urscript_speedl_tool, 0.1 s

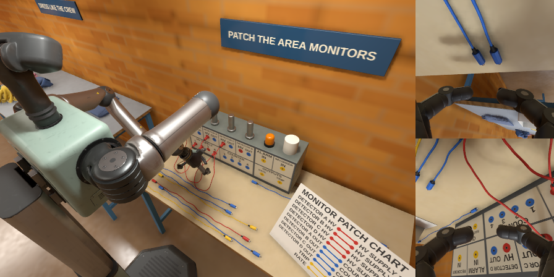R -80 888 754, 54 82 17, -26 -3 96, 26, tips 0 -23 129, 23 101 131, 0 22 131, -23 102 130. L -466 992 945, -15 81 57, -88 15 -45, 27, tips 0 23 129, 23 -101 131, 0 -21 131, -23 -102 130. Base. Camera 1071, -6 68 73, 100 9 0

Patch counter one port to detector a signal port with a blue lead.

speedl(in_tool([-0.007, -0.238, 0.104, 0.39, -0.04, 0.50]), a=5) # right
rq_move(202) # right
set_thumb([0.000, 0.000, 0.000]) # right
set_index([0.000, 0.000, 0.000]) # right
set_middle([0.000, 0.000, 0.000]) # right
set_ring([0.000, 0.000, 0.000]) # right
speedl(in_tool([0.022, -0.001, 0.030, -0.07, -0.02, -0.08]), a=5) # left
rq_move(201) # left
set_thumb([0.000, 0.000, 0.000]) # left
set_index([0.000, 0.000, 0.000]) # left
set_middle([0.000, 0.000, 0.000]) # left
set_ring([0.000, 0.000, 0.000]) # left
set_base([0.000, 0.000, 0.00])
